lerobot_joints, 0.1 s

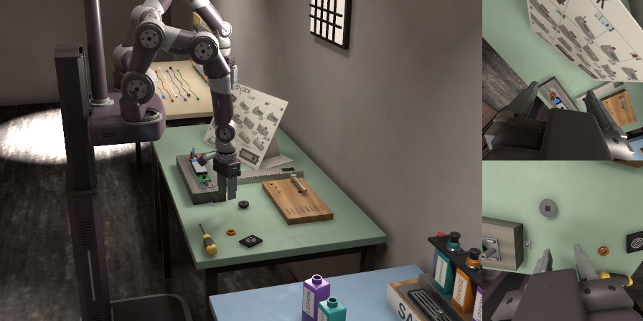R joints 14 17 75 82 6 6 -41, 324 -249 86, 1 1 -100, 36 -93 -1, 45. L joints 15 28 2 109 1 41 32, 433 288 314, -1 -1 -100, 73 -68 0, 94. Torso joints 859. Base. Camera -86 -2019 938, 23 90 -38, 97 -25 0
{"right_j1.pos": 13.5, "right_j2.pos": 16.7, "right_j3.pos": 74.9, "right_j4.pos": 82.0, "right_j5.pos": 5.8, "right_j6.pos": 6.2, "right_j7.pos": -40.7, "right_grip.pos": 48, "left_j1.pos": 15.2, "left_j2.pos": 27.9, "left_j3.pos": 2.3, "left_j4.pos": 109.3, "left_j5.pos": 0.6, "left_j6.pos": 40.9, "left_j7.pos": 31.6, "left_grip.pos": 100, "t1.pos": 858.5, "forward.pos": 0.0, "left.pos": 0.0, "turn_left.pos": 0.0}

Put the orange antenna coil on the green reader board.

{"right_j1.pos": 26.4, "right_j2.pos": 21.8, "right_j3.pos": 71.7, "right_j4.pos": 78.5, "right_j5.pos": 0.3, "right_j6.pos": 7.6, "right_j7.pos": -24.1, "right_grip.pos": 48, "left_j1.pos": 15.1, "left_j2.pos": 28.0, "left_j3.pos": 2.3, "left_j4.pos": 109.2, "left_j5.pos": 0.5, "left_j6.pos": 41.0, "left_j7.pos": 31.7, "left_grip.pos": 100, "t1.pos": 858.5, "forward.pos": 0.1, "left.pos": -0.1, "turn_left.pos": 0.0}
